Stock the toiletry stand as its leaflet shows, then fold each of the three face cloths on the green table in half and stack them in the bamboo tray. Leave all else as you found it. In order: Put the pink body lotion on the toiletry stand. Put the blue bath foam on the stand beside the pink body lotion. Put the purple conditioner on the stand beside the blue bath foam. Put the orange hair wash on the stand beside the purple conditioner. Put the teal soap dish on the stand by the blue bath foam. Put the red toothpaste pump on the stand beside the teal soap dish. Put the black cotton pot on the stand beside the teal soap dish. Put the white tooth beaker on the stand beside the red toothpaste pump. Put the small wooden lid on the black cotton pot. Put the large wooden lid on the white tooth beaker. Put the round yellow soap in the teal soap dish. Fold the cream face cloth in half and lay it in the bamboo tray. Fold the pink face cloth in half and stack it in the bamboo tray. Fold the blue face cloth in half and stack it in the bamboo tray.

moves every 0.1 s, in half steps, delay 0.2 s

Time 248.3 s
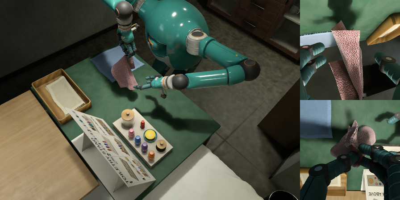C554 R480698460500600500574500432000t500505641i512521646m488520646e441648524 L501727438429557542436473428079t500549645i512452647m488452647e615677419

L500500500
hold
hold
hold
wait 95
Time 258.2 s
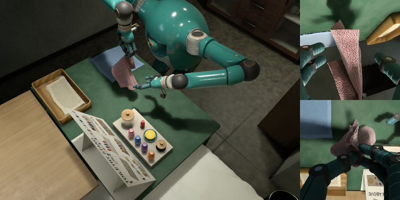C554 R480698461500600500574500433000t500505641i512521646m488520646e441648524 L500727438429557542436473428079t500549645i512452647m488452647e615677418

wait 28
Rt500513492
hold
hold
hold
Ri500486495
hold
hold
hold
hold
hold
hold
hold
hold
hold
hold
hold
L493506506
L486512509
L480518513
L477520516
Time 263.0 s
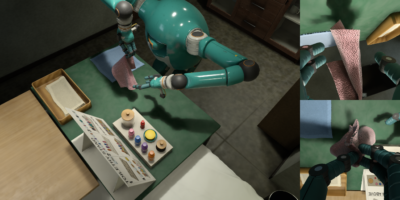C554 R480698461500600500574500433000t500505641i512521646m488520646e441648524 L499728439429557542436473428079t500549645i512452647m488452647e613677417

L475522518
L476522520
L477520517
L481518515
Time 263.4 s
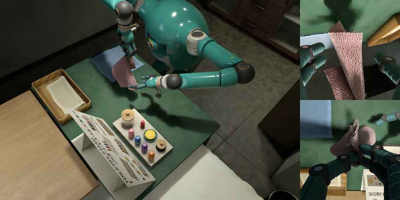C554 R480698461500600500574500433000t500505641i512521646m488520646e441648524 L494732443429557542436473428079t500549645i512452647m488452647e607677414

L486514509
L489510507e484496493
L495504503e491492498
hold
